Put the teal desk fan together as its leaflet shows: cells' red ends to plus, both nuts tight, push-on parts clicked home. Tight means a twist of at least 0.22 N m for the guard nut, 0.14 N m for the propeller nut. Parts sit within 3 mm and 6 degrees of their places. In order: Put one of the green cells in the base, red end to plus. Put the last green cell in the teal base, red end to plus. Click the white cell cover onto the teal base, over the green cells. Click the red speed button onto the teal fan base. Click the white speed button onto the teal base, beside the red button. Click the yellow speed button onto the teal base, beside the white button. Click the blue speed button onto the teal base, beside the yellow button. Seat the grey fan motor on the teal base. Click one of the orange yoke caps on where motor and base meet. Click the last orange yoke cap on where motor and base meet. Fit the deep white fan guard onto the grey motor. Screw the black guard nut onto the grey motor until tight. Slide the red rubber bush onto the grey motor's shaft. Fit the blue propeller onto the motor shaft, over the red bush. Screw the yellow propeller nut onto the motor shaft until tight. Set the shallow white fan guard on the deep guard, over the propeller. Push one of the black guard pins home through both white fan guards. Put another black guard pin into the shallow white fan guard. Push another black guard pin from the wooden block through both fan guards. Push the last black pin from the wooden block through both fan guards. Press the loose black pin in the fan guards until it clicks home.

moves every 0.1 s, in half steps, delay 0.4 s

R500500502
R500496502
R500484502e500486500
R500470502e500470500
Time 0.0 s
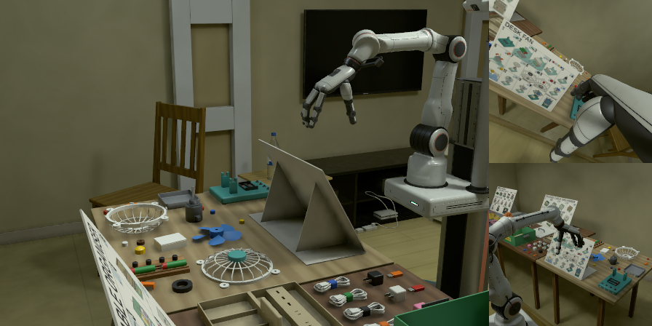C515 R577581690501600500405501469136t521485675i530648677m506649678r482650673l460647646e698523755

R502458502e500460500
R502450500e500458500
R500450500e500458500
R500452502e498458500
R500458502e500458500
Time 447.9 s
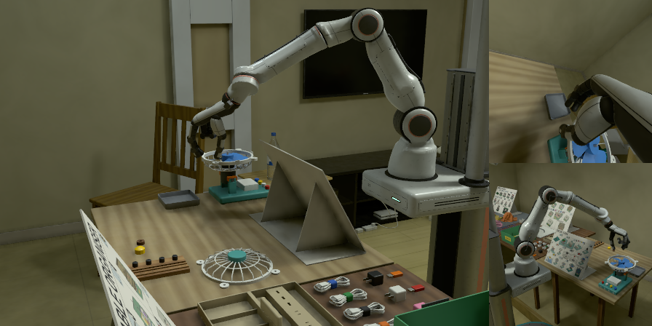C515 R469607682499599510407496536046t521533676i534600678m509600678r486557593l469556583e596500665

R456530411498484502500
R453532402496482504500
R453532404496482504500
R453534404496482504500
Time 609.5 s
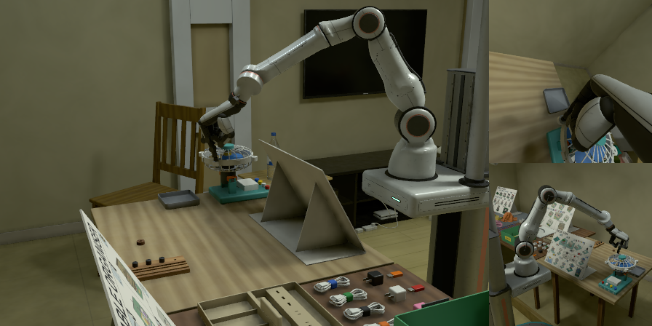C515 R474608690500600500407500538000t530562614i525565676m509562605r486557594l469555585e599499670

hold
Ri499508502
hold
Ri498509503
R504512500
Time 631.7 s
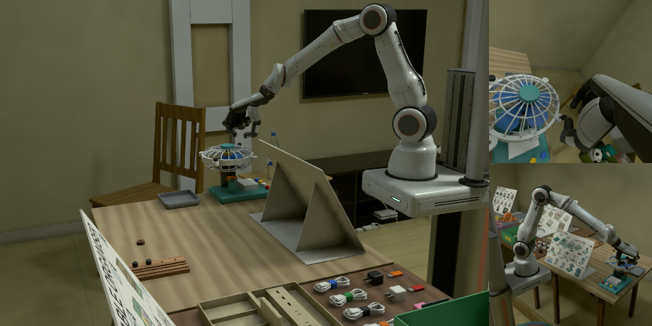C515 R496606742488599495408491538013t524542655i525592657m509562605r486557594l470555585e611496685

hold
hold
R502498498
hold
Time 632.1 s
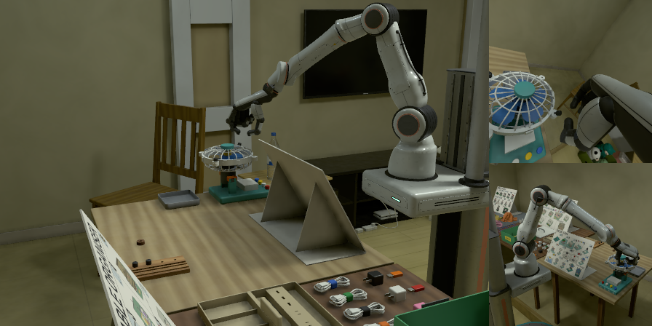C515 R499605745488599495408491538013t524542655i525592657m509562605r486557594l470555585e613496685

hold
R494506494
R485512487498500498500
R479520480498500496500
R479522480498500496500
R485522485
R494522494500500498500
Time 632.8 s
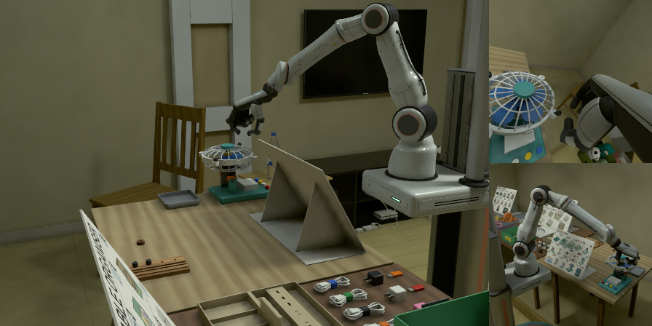C515 R499606744488599495408491538013t524542655i525592657m509562605r486557594l470555585e611496686

R500520498
R500516498
R502512498
R502508498
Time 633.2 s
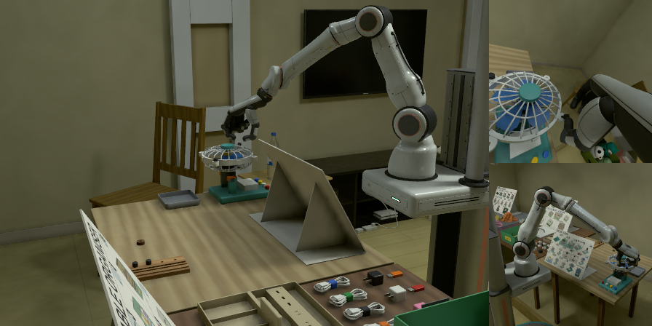C515 R495610741491599493408494538013t524542655i525592657m509562605r486557594l470555585e608498686

hold
hold
hold
hold
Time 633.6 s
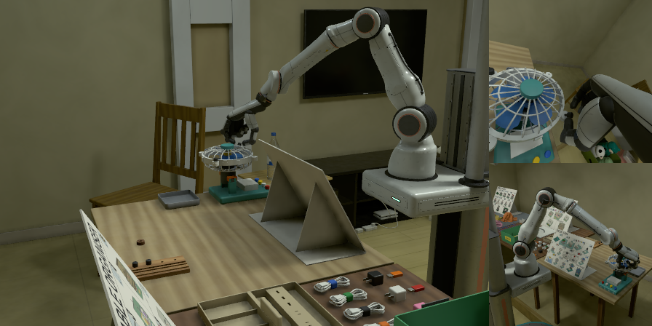C515 R495614741492599493408495538013t524542655i525592657m509562605r486557594l470555585e606499687

hold
Rt500505500i500495500
hold
Ri500494500
Rt500502500i501494500
Rt500502500i501494500
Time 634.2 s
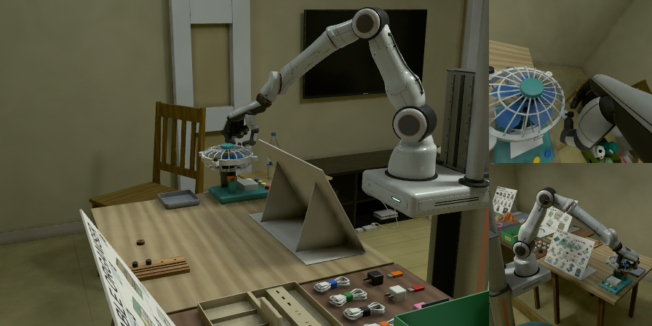C515 R495615741492599493408495538013t524542655i525592657m509562605r486557594l470555585e606499688

Rt500502500i501494500
Rt500503500i500494500
Rt500504500i500494500
Rt500500499i500498498
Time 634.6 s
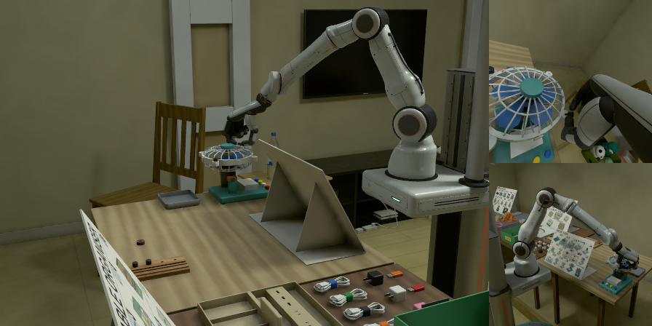C515 R495615741492599493408495538004t524547655i525584657m509562605r486557594l470555585e606499688

Rt501502498i501496497m500500497r500501497l500501497
Rm500500495r500500496l501501496
Rt501505498i501496498r500500496
Rm500500495r500500496l501501496
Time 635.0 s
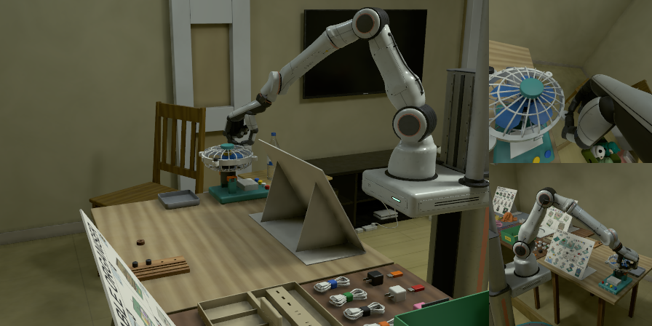C515 R495615741492599493408495538000t524549655i526580659m509562605r486557594l470555585e606499688

Rm500500496r500500496
Rt500504499m500500496r500500496l500501497
Rm500500496r500501496l500501497
Ri500496498m500500496r500501496l500501497
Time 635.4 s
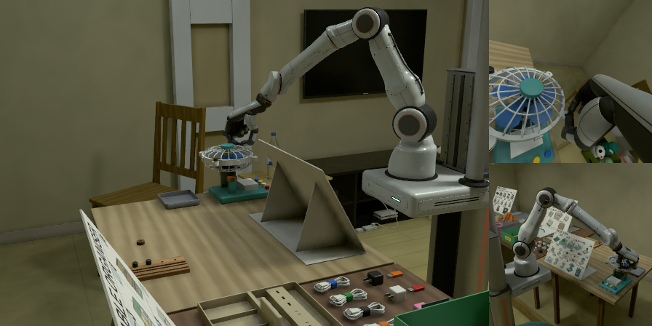C515 R495615741492599493408495538000t525549654i526579657m509562600r486557590l470556581e606499688

Rm500501497l500501497
Rm500501498r499502498
hold
R500496496
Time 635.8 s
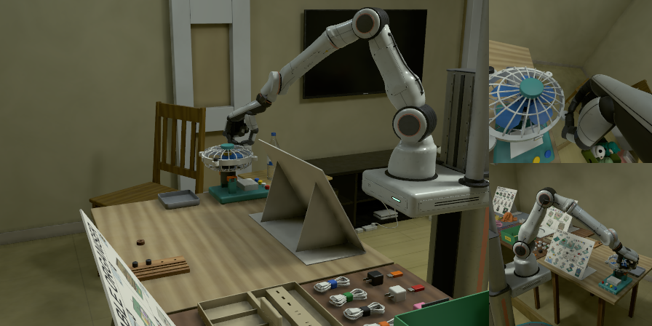C515 R495615741492599493408495538000t524549654i526579657m509562595r486558585l470558576e606499688

R500494494
R500494494
R500496494
R500496494
R498496494
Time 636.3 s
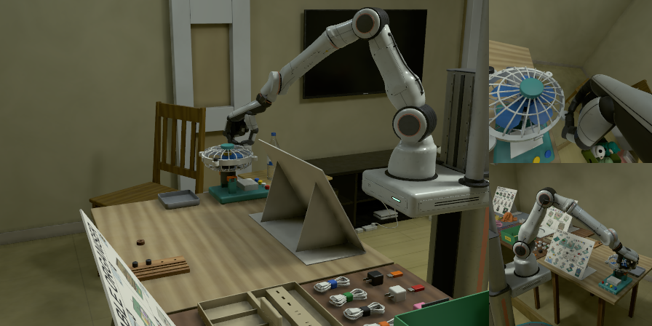C515 R494615741492599493408495538001t524549654i526579657m509563592r486560582l469559574e606499687

R498498494
R500498494
R500498494
hold
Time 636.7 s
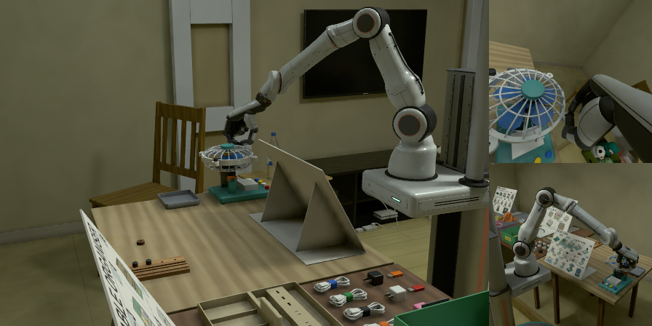C515 R494614740492599493408495538001t524549654i526579657m509563592r486560582l469559574e606498687

hold
hold
hold
hold
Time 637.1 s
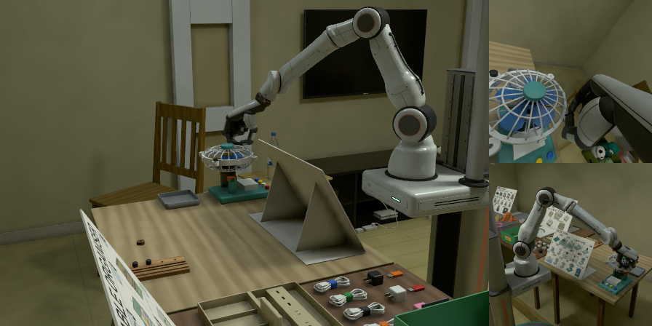C515 R494614739492599493408495538001t524549654i526579657m509563592r486560582l469559574e606498686

hold
R502494498
R502492496502500500500
R502492498506500500500
R502496498508500499500
R500496498508500497500
R500496498508500497500
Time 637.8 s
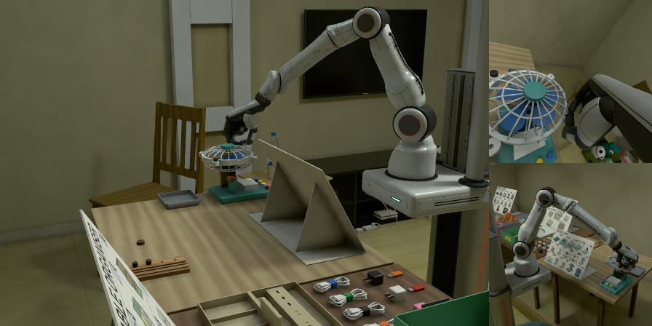C515 R494614739492599493408495538001t524549654i526579657m509563592r486560582l469559574e606498686

R502496498508500497500
R502498498508500497500
R502498498508500499500
R502496498508500499500
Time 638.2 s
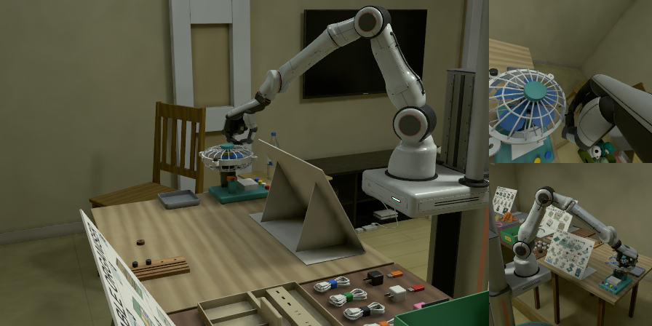C515 R494613739493600499407494538000t524549654i526579657m509563592r486560582l469559574e607498685

R502496498508500497500
R502498498508500497500
R502498500508500497500
R502498498508500497500
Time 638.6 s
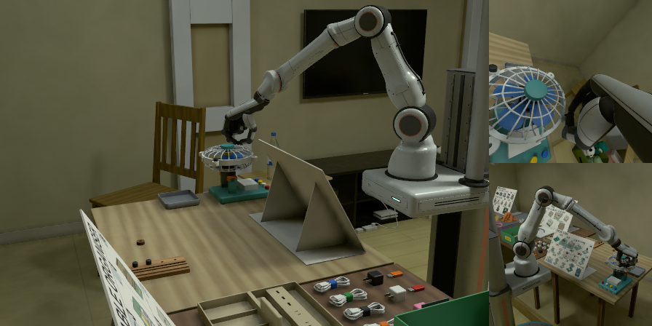C515 R494613739495600504407494537000t524549654i526579657m509563592r486560582l469559574e607497684

R500496498508500499500
R500498498508502499500
R502498498508502497500
R502498498508500497500
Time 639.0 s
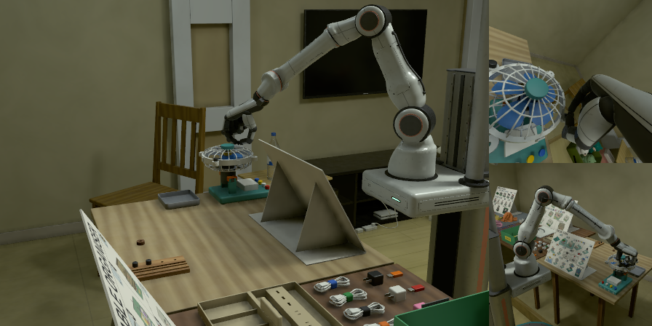C515 R494612739497599510407494537000t524549654i526579657m509563592r486560582l469559574e607497682

R500496498508500497500
R500496498510500497500
R502498498510500497500
R502498498508500499500
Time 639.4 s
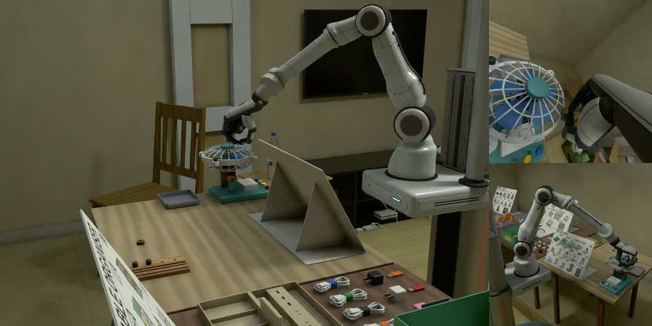C515 R494612739499599516408493537000t524549654i526579657m509563592r486560582l469559574e607497681

R502498498508502499500
R502498498508502497500
R502498498508500497500
R500498498508500497500
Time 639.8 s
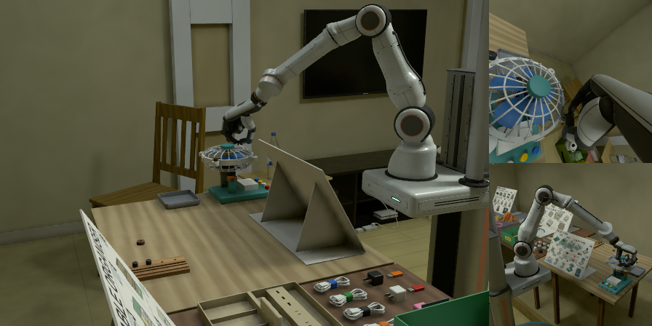C515 R494612739502597522407493537000t524549654i526579657m509563592r486560582l469559574e606497680

R502498498508500497500
R502498498508500499500
R502498498508502499500
R500498498508502497500
